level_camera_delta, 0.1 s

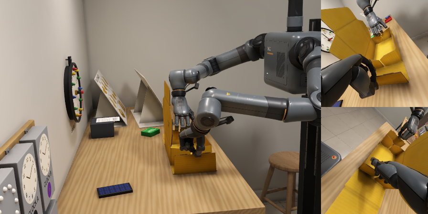R 79 461 1541, -5 96 29, 6 29 -95, 0, tips 66 95 79, 27 80 105, 6 85 111, -16 79 106. L 94 463 1176, -2 100 9, 49 9 -87, 0, tips 19 -42 104, 25 -53 105, 6 -44 69, -13 -40 61. Base. Camera 1331, -1 23 97, 100 5 0

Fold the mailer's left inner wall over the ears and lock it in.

R500516505505500497500t500500500i500502501m500500500r500505503 L497508500500500499500t498502504i500500504m500500506r500500506
